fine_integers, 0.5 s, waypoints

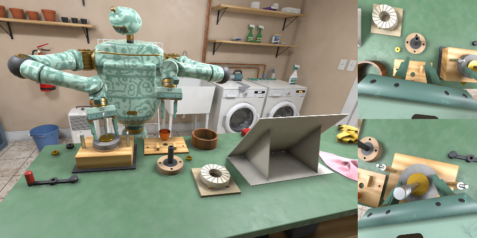R 477 -83 114, 44 21 -87, 44 -90 0, 76. L 468 177 197, 44 -4 -90, -10 -100 0, 40. Base. Camera 1195 81 493, -90 18 -39, 17 98 6
47685,-8309,11437,-28579,-6612,-7542,7570,46842,17684,19691,30369,-1482,7041,3987,0,0,0

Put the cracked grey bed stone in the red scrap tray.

47758,-8244,11320,-28625,-6657,-7618,3815,46837,17684,19697,30366,-1482,7043,3987,4,3,2
